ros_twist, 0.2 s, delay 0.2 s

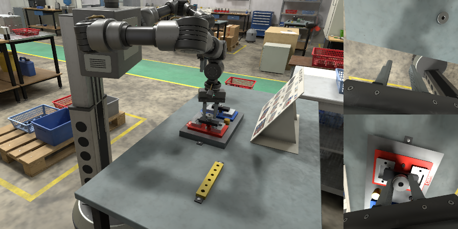R 524 -131 946, 0 0 -100, -99 -15 0, 35. L 459 430 1001, 0 0 -100, -31 -95 0, 40. Base. Camera 513 -1127 1422, -14 89 -44, 98 17 3

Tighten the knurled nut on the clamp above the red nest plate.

right_twist: {linear: {x: -0.002, y: 0.000, z: 0.000}, angular: {x: -0.01, y: 0.00, z: -2.09}}
right_gripper: {position: 0.001}
left_twist: {linear: {x: -0.001, y: 0.003, z: -0.001}, angular: {x: 0.00, y: 0.00, z: 0.00}}
left_gripper: {position: 0.040}
cmd_vel: {linear: {x: 0.000, y: 0.000}, angular: {z: 0.00}}
